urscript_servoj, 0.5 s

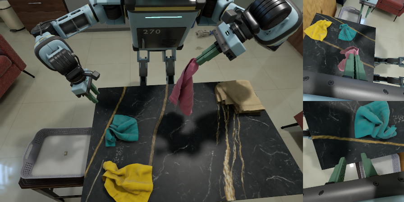R joints 88 66 -53 109 -87 91 -50, 471 -325 897, 1 27 -96, 100 0 1, 38. L joints 115 36 -53 97 -70 87 -24, 509 87 1122, 1 -67 -74, -100 -1 0, 2. Torso joints 376. Base. Camera 918 -103 1471, -58 4 -81, 6 100 1
servoj([1.5411, 1.1494, -0.9281, 1.9069, -1.5203, 1.5943, -0.8785]) # right
rq_move(168) # right
servoj([2.0090, 0.6301, -0.9304, 1.6855, -1.2236, 1.5129, -0.4196]) # left
rq_move(250) # left
set_torso([0.376])
set_base([0.000, 0.000, 0.0000])

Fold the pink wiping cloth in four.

rq_move(245) # left
